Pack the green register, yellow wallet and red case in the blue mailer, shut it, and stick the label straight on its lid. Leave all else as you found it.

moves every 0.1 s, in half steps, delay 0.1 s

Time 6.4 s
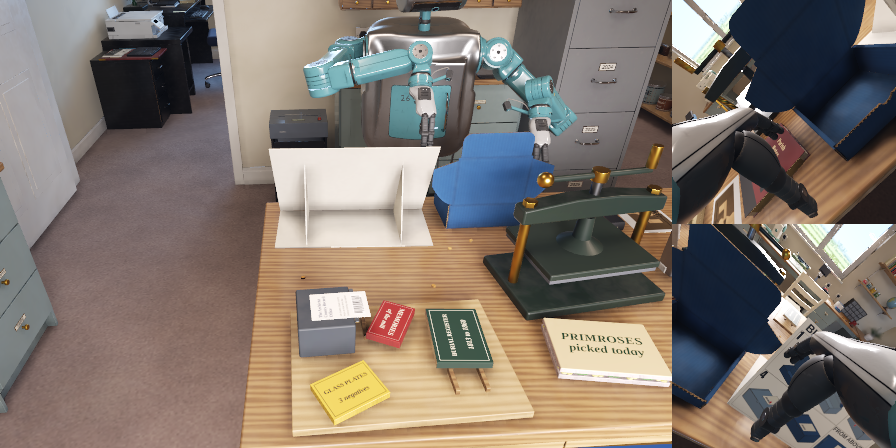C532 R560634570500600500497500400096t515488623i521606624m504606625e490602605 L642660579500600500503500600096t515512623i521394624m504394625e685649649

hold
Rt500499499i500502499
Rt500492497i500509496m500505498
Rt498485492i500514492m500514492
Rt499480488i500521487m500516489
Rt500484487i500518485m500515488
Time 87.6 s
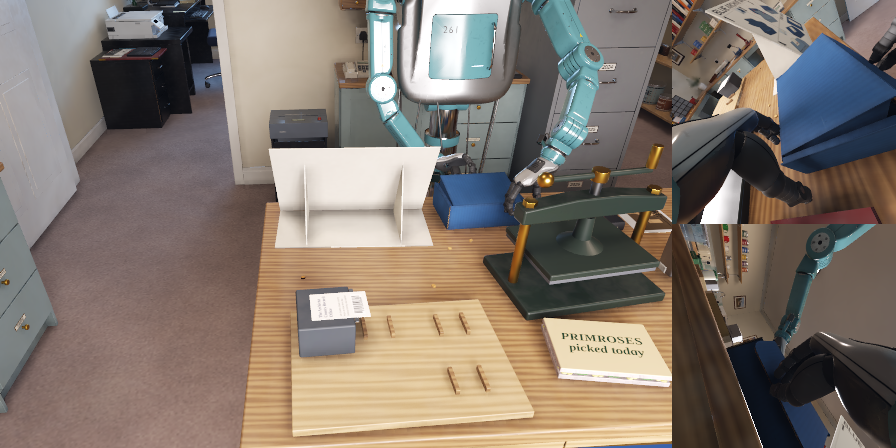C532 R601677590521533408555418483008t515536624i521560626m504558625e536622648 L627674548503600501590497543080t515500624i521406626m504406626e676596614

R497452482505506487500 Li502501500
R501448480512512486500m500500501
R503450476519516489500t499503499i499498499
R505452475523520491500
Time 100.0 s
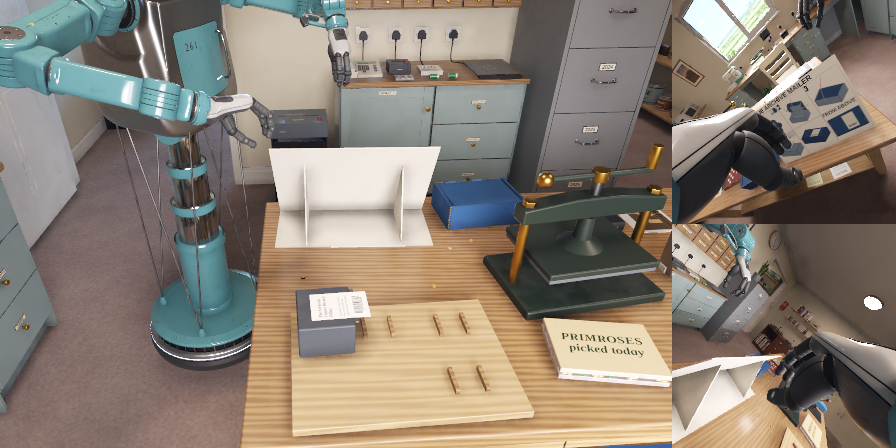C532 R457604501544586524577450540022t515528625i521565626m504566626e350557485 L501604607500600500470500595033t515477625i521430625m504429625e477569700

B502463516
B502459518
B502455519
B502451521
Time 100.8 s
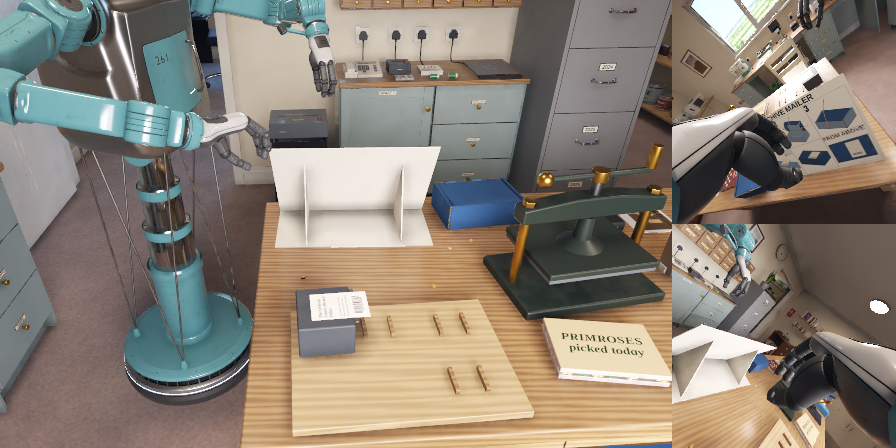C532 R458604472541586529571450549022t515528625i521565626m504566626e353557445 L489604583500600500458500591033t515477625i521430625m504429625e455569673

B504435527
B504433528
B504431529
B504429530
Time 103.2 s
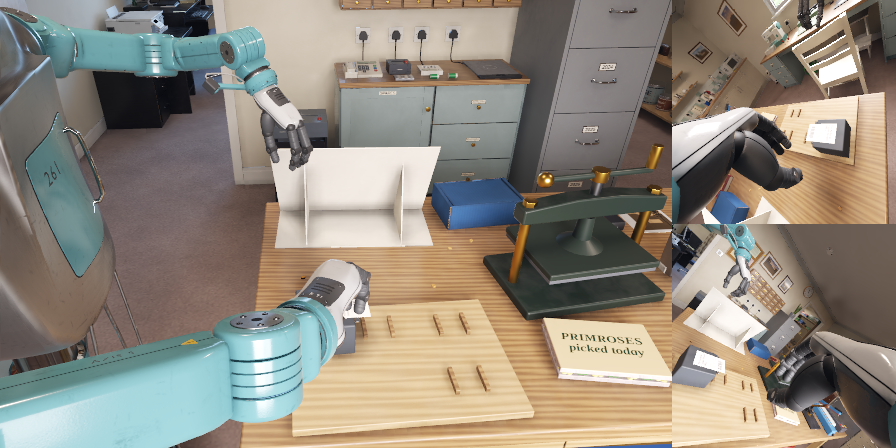C532 R501604358522586545538450578022t515528625i521565626m504566626e423557283 L474604470500600500419500559033t515477625i521430625m504429625e399569531

B501466515
B501470513
B501474511
B501479509
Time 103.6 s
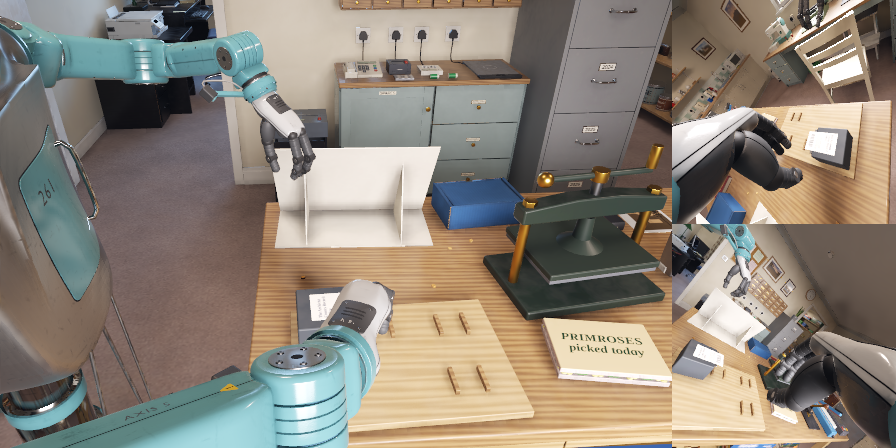C532 R507604350520586546535450579022t515528625i521565626m504566626e433557271 L475604460500600500417500555033t515477625i521430625m504429625e398569518

B500484507
B500489505
B500493503
hold
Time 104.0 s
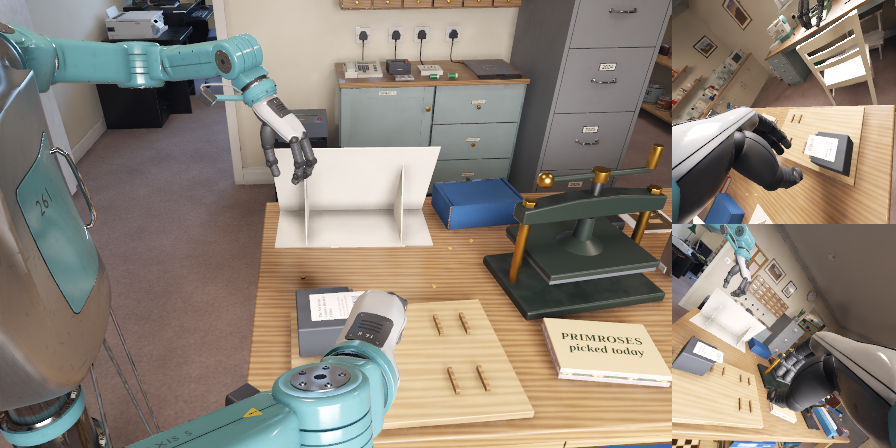C532 R510604346519586547533450580022t515528625i521565626m504566626e438557265 L475604456500600500416500554033t515477625i521430625m504429625e397569511

B500497505
B499494512
B497489520
B496485528
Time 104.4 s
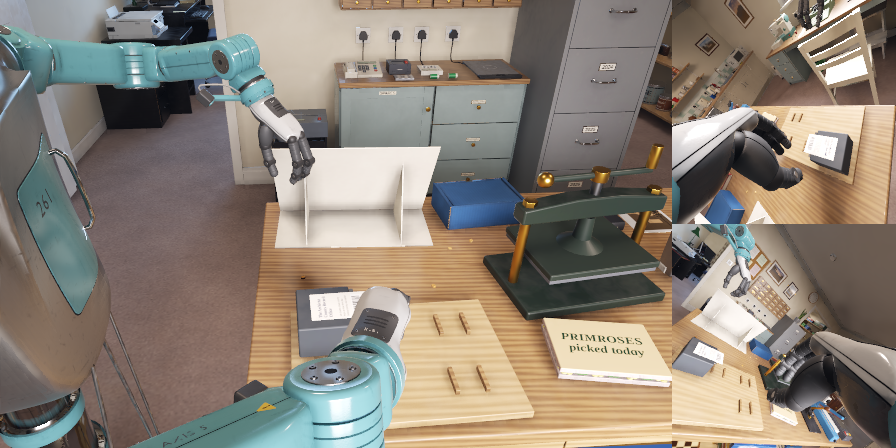C532 R511604348518586547531450581022t515528625i521565626m504566626e441557264 L474604457500600500414500552033t515477625i521430625m504429625e396569510

B495481535
B495478541
B495475547
B494472553
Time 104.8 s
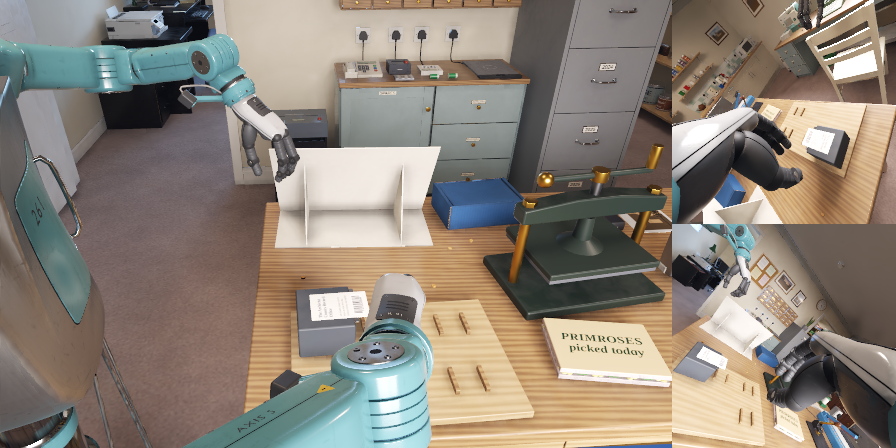C532 R515604354513586549522450584022t515528625i521565626m504566626e453557264 L466604459500600500409500542033t515477625i521430625m504429625e383569503

B493469559
B493466564
B493463569
B492461572
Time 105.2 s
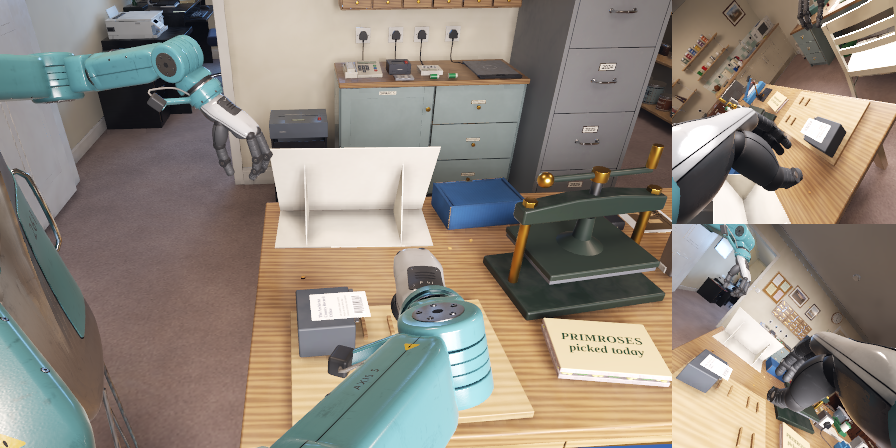C532 R520604366503586550506450586022t515528625i521565626m504566626e475557266 L453604460500600500403500524033t515477625i521430625m504429625e364569489

B492460576
B492458578
B492457581
B491456582
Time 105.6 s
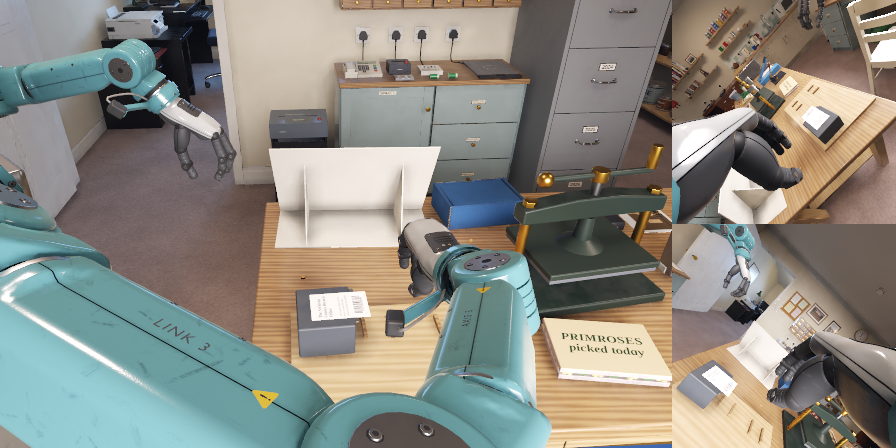C532 R523604382492586550486450585022t515528625i521565626m504566626e503557274 L436604458500600500400500501033t515477625i521430625m504429625e344569466

B491456583
B492456583
B492456583
B492456581
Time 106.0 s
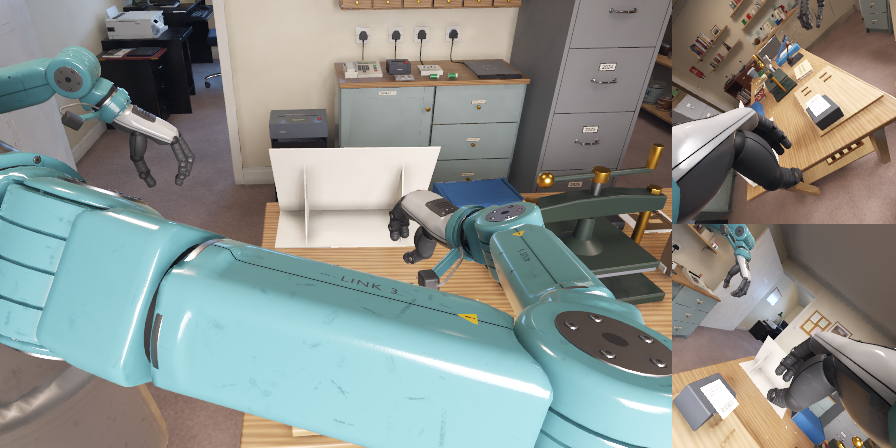C532 R522604400479586546465450579022t515528625i521565626m504566626e530557290 L419604451500600500403500476033t515477625i521430625m504429625e327569436

B492457579
B492459577
B492461574
B492463570
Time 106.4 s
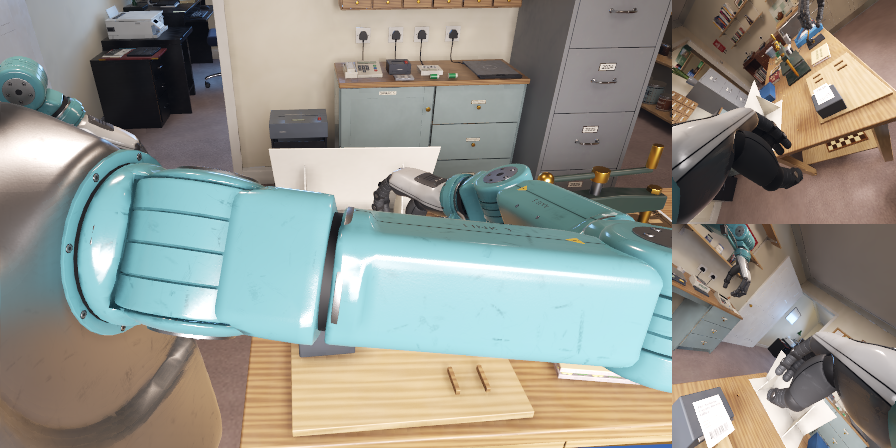C532 R518604416469586540447450568022t515528625i521565626m504566626e552557311 L405604441500600500412500453033t515477625i521430625m504429625e320569404

B493465565
B493468561
B493471556
B494474550
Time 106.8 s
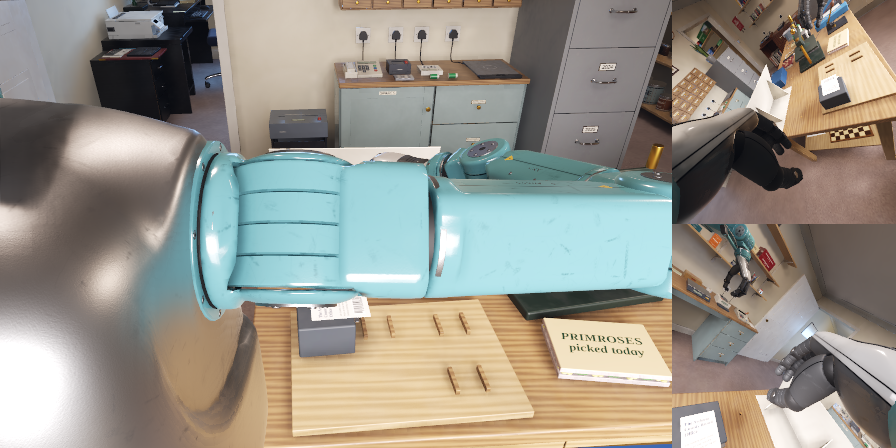C532 R511604428462586533435450557022t515528625i521565626m504566626e565557333 L396604430500600500422500437033t515477625i521430625m504429625e319569376

B495477543
B496480536
B496484530
B497488523
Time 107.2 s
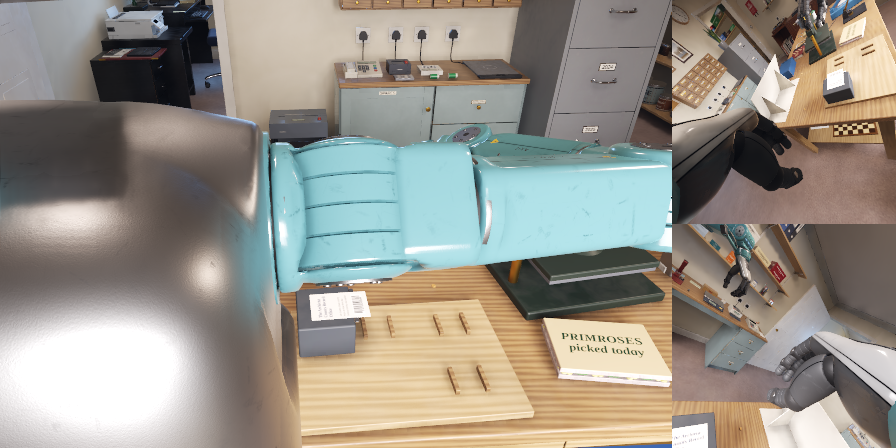C532 R506604435458586528428450548022t515528625i521565626m504566626e572557348 L391604423500600500431500428033t515477625i521430625m504429625e322569358

B498492516
B499496508
hold
hold
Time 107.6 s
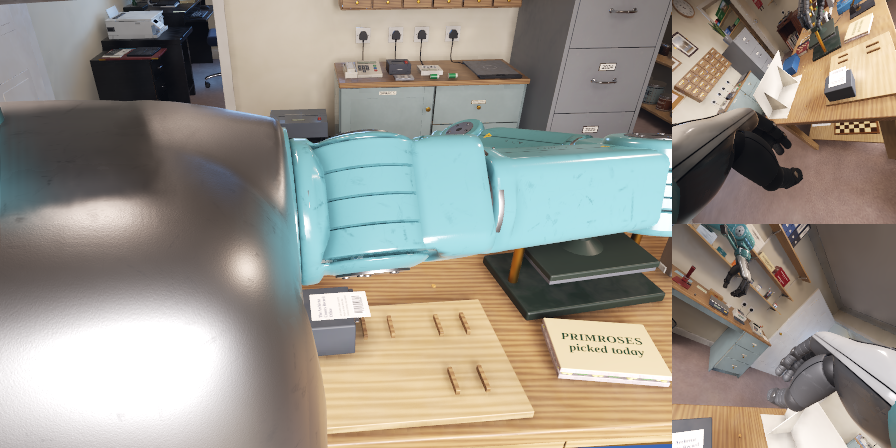C532 R504604437457586526426450545022t515528625i521565626m504566626e573557355 L390604420500600500434500425033t515477625i521430625m504429625e324569351

hold
hold
hold
R500504500 L500504500
R500512500e500514500 L500514500e503522501
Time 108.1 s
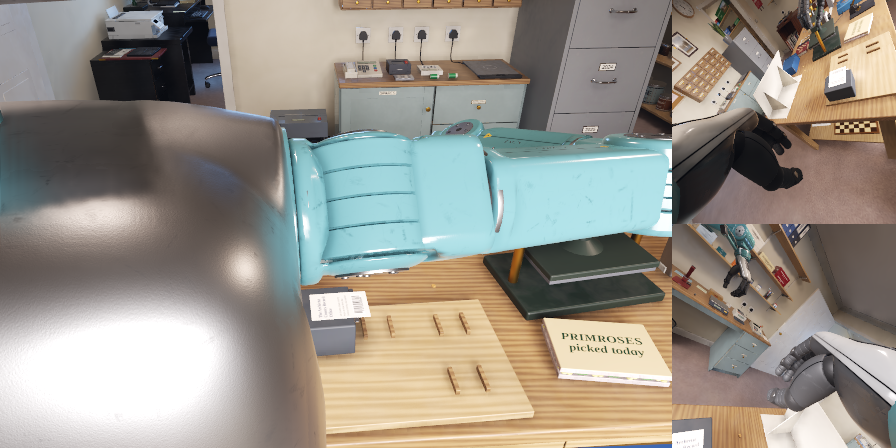C532 R504604437457586526426450545022t515528625i521565626m504566626e573557354 L390604420500600500434500425033t515477625i521430625m504429625e324569352

R500526500e500528500 L500526500e504544502
R498540501e501540502 L500538500e502556503
R499548503e501546502 L501548502e502562503
R501556502e499550503 L501558502e504566502
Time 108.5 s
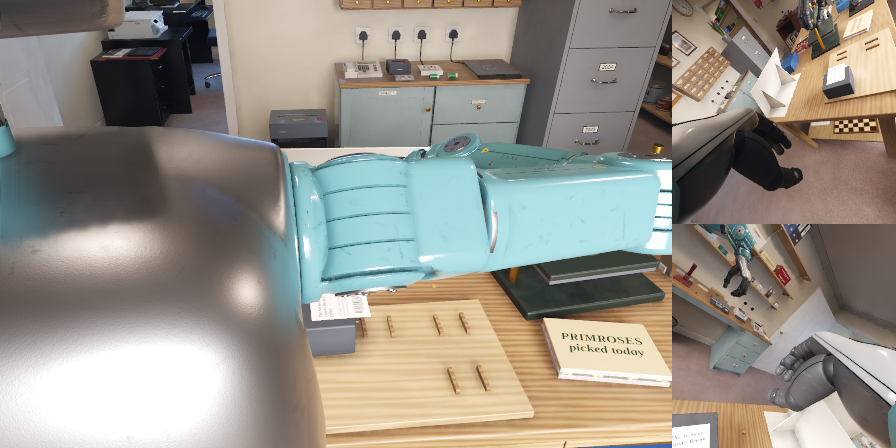C532 R503611437457586526426450545022t515528625i521565626m504566626e573562355 L389611420500600500434500425033t515477625i521430625m504429625e324576352

R502552499e499546503 L500554500e501560502
R500546500e501542502 L500544500e499554503
R500542500e501540502 L498542501e499550506
R500546500e501542504 L500546500e501552504
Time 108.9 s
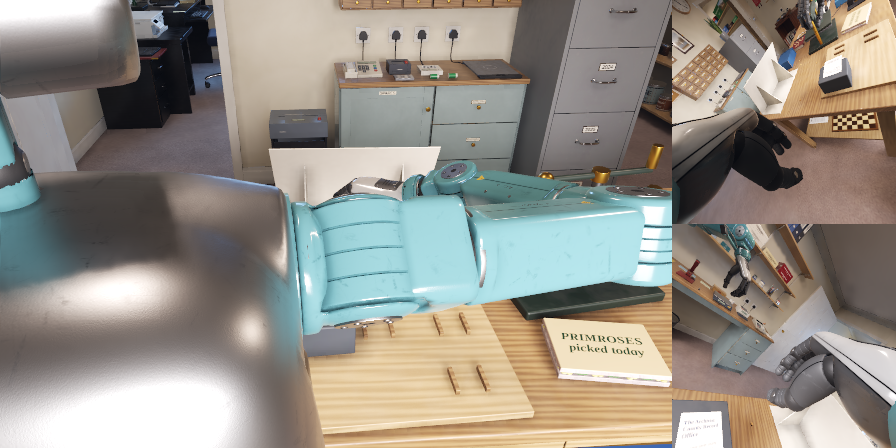C532 R504622437457586526426450545022t515528625i521565626m504566626e574572355 L390622420500600500434500425033t515477625i521430625m504429625e325589352

R500542500e502538503 L500542500e499550506
R500542500e502540503 L500542500e499552506
R500544500e502540503 L500544500e499554506
R500546500e501540504 L500546500e499554506
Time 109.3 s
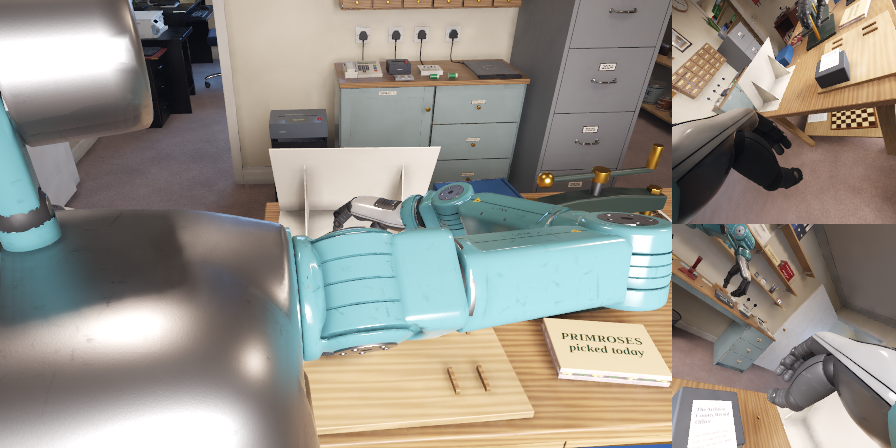C532 R504631437457586526426450545022t515528625i521565626m504566626e574581356 L390631421500600500434500425033t515477625i521430625m504429625e324600353

R500542500e502538503 L500544500e499552506
R500542500e502536503 L500542500e499552506
R500538500e502534503 L500536500e500550507
R500526500e503528501 L500526500e500546510
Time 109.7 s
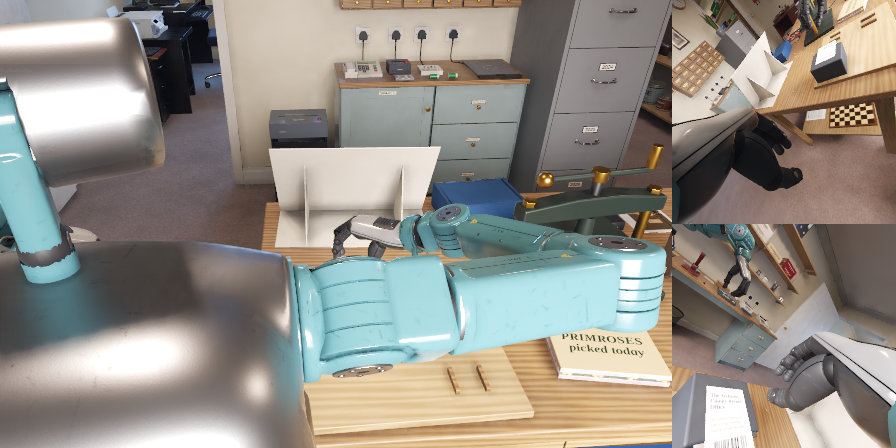C532 R504640437457586526426450545022t515528625i521565626m504566626e574589356 L390640421500600500434500425033t515477625i521430625m504429625e324611354

L499512498e500530507
hold
hold
L502502499
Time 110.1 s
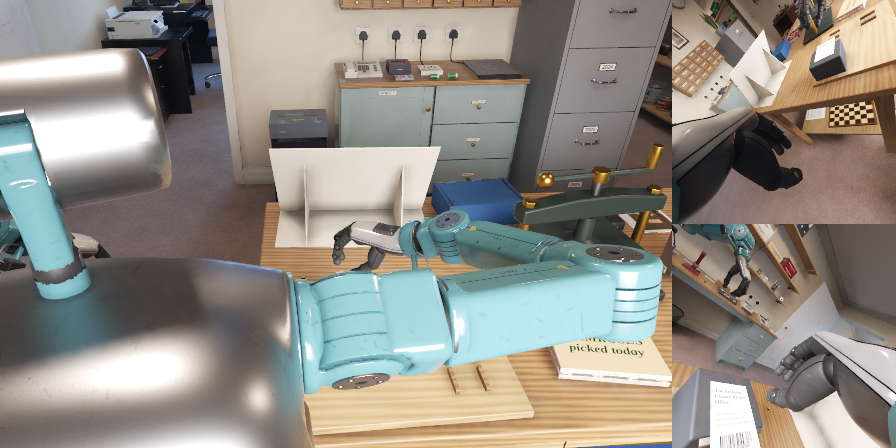C532 R504642437457586526426450545022t515528625i521565626m504566626e575592356 L389642420500600500434500425033t515477625i521430625m504429625e324618356

R500504500
hold
R507504500501496502500
R520504501505492507500
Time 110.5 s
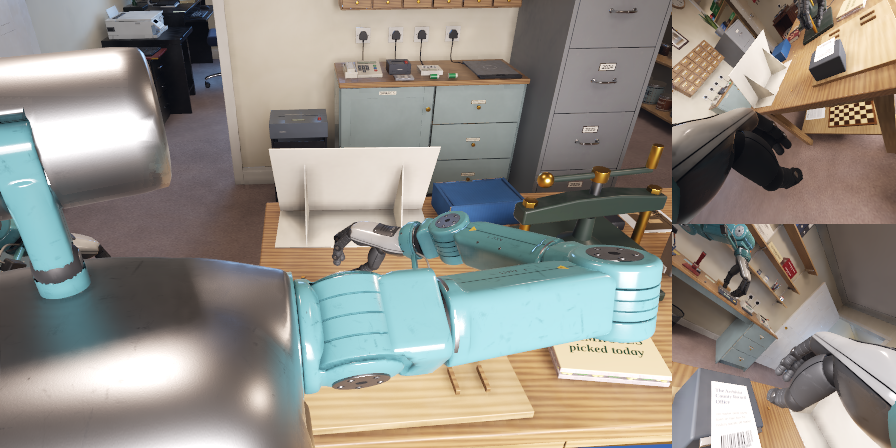C532 R504643437457586526426450545022t515528625i521565626m504566626e575592356 L390643420500600500434500425033t515477625i521430625m504429625e324618355

R530510501507486514500
R537522501513482518500
R537534504514480520500
R534542503515478521500
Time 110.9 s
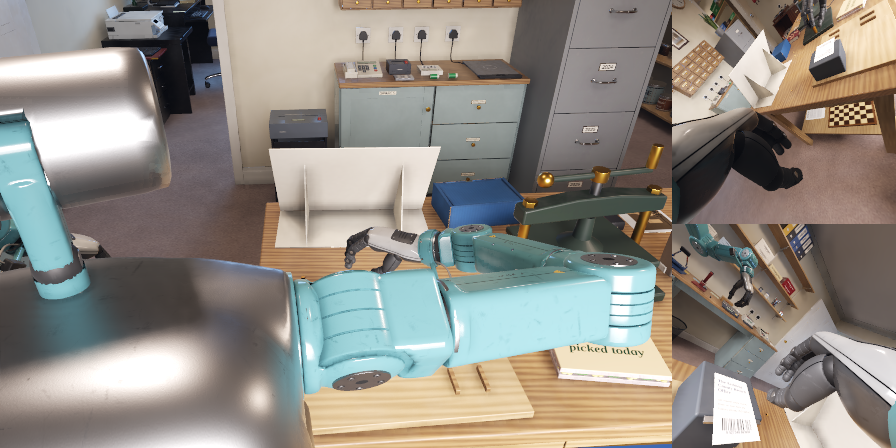C532 R510645438445579527428439533022t515528625i521565626m504566626e574595357 L390643420500600500434500425033t515477625i521430625m504429625e324618355

R531546503515478521500
R531546503514478520500
R531548503514478520500
R531548503514478520500
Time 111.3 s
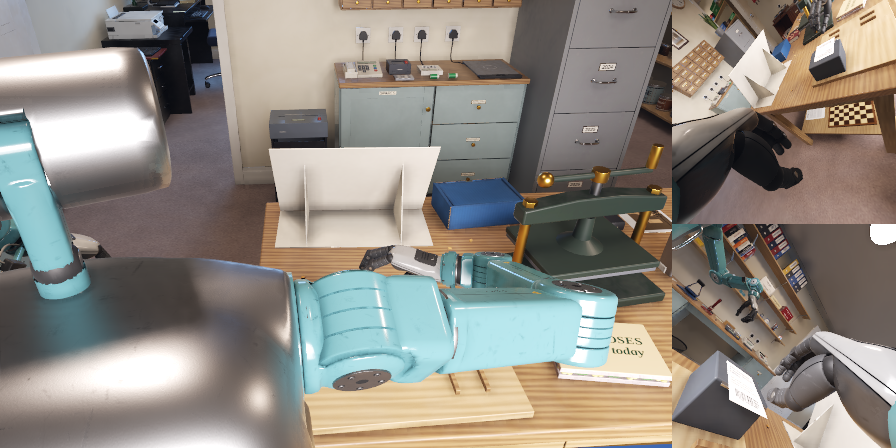C532 R516654438430567525435426514022t515528625i521565626m504566626e570609362 L390643420500600500434500425033t515477625i521430625m504429625e324618355

R527546503513478518500
R524540503510482515500
R519534504508484511500
R512524504506488508500
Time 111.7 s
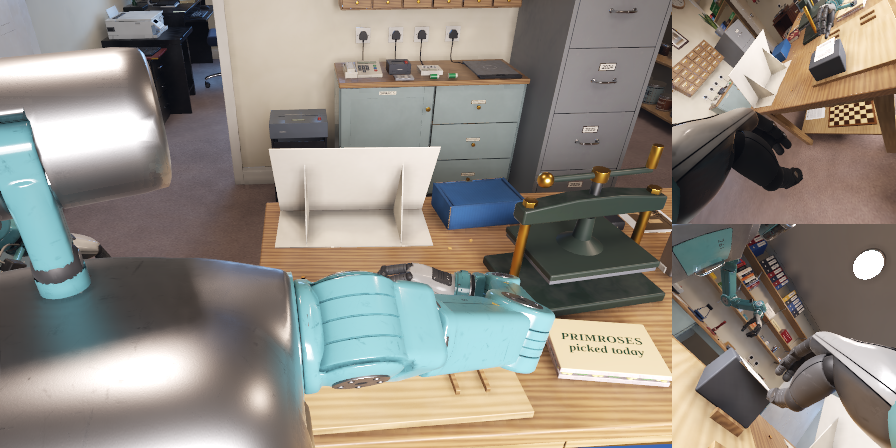C532 R522663438418554520444417498022t515528625i521565626m504566626e557623373 L390643420500600500434500425033t515477625i521430625m504429625e324618355

R504512502501492504500
R500504500
hold
hold
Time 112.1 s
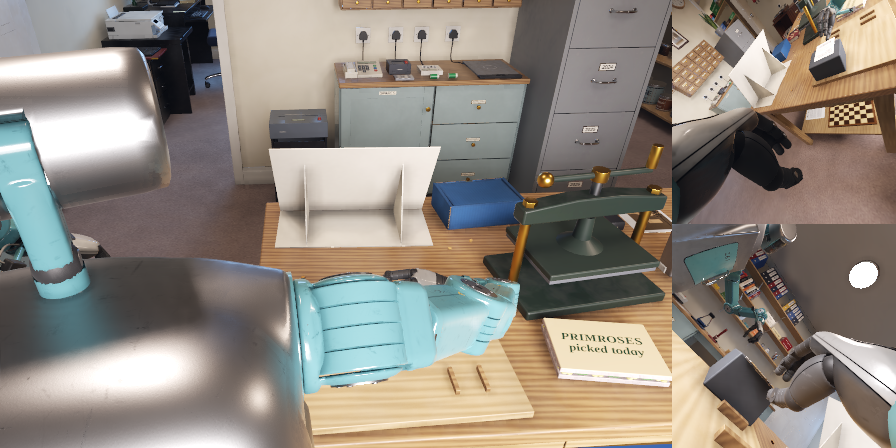C532 R523665438416551517448415494022t515528625i521565626m504566626e545626385 L390643420500600500434500425033t515477625i521430625m504429625e324618355

R500500500500500500500
R496502501
R487508499
R477510499
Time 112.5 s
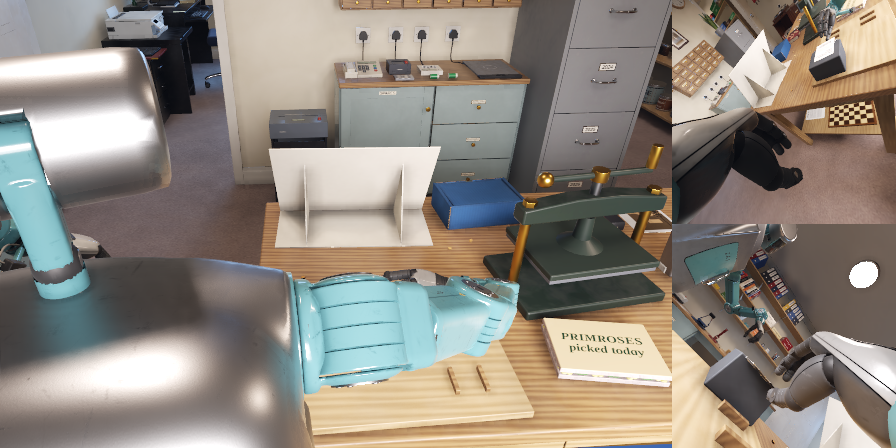C532 R522665438416551517447415494022t515528625i521565626m504566626e545627384 L390643420500600500434500425033t515477625i521430625m504429625e324618355

R469510497
R466508497
R468504496
R476500497
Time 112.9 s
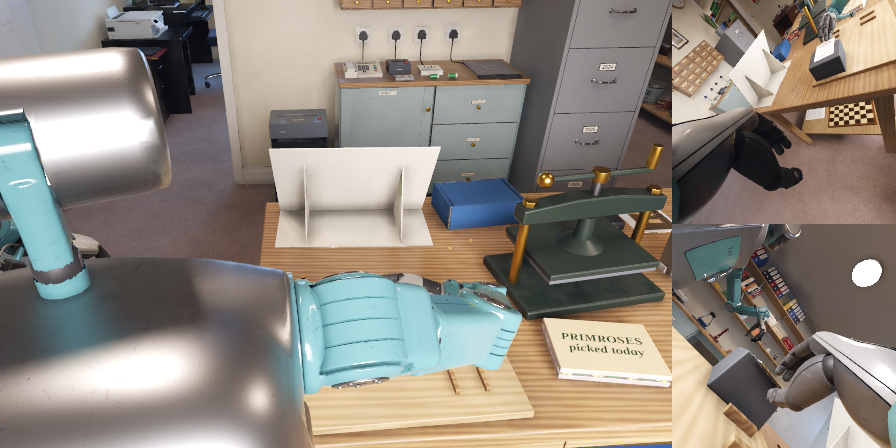C532 R516667438416551517447415494022t515528625i521565626m504566626e549628379 L390643420500600500434500425033t515477625i521430625m504429625e324618355

R489500498
hold
hold
Rt500506500i500494500m500495500
hold
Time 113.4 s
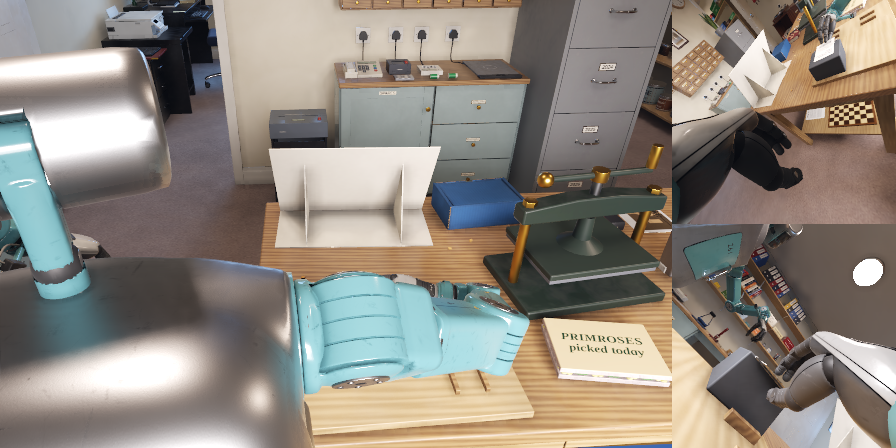C532 R513667437416551517447415494022t515528625i521565626m504566626e551628377 L390643420500600500434500425033t515477625i521430625m504429625e324618355

Rt500506500i500494500m500494500
Rt500506500i500494500m500494500
Rt500505500i500499500m500494500
R500500500t500506499m500494499
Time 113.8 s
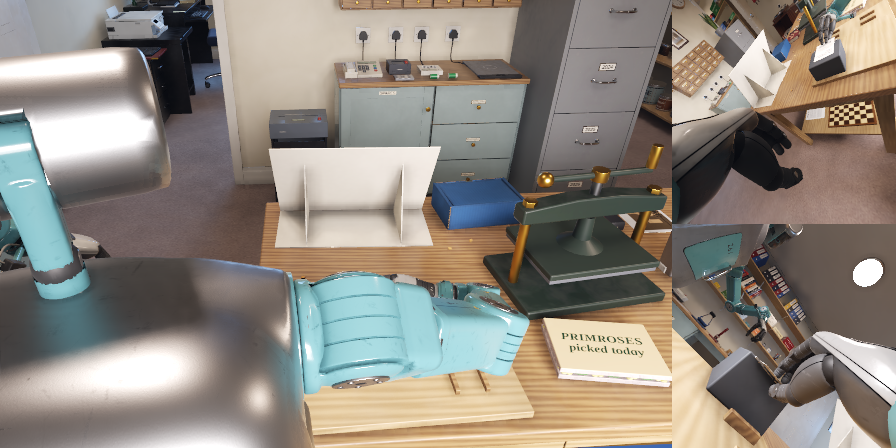C532 R513667437416551517447415494009t515535625i521559626m504559626e551628377 L390643420500600500434500425033t515477625i521430625m504429625e324618355

Rt500506499i500500499m500494499
Rt500501499i500496499m500498499
Rt500506498i500493498m500497498
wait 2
R497488499
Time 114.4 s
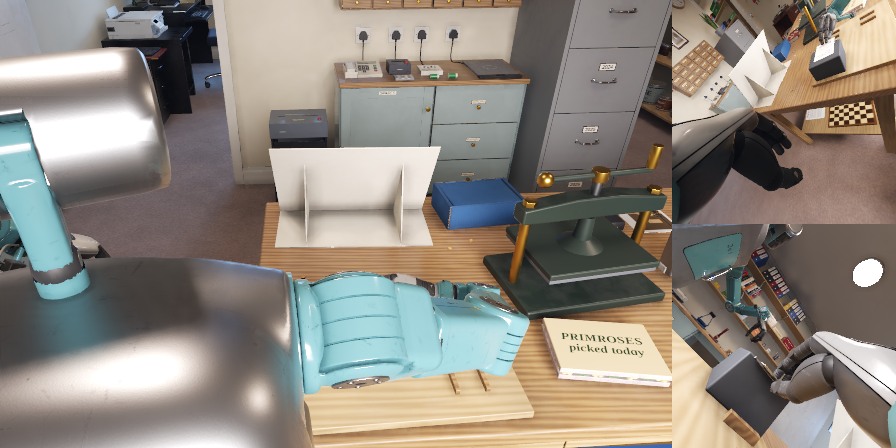C532 R513667437416551517448415494001t515540624i521557625m504556626e551628377 L390643420500600500434500425033t515477625i521430625m504429625e324618355

R494474499
R489458498t501506498i499495498
R482448498t501506498i499495498m500497499
R483432500t501507498
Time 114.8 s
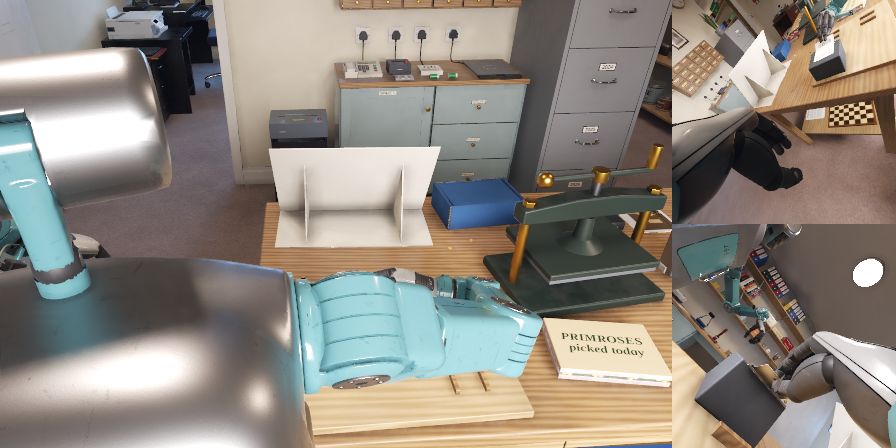C532 R512662437416551517447415494000t515542623i521554625m504554625e555626374 L390643420500600500434500425033t515477625i521430625m504429625e324618355

R484418499i500496499
R487406499501502502500t502508497i500496499m500497499
R481406501501506502500t502510496i500494498 L499498498
R465414505501512502500i499493497m500496498 L493488497500498500500
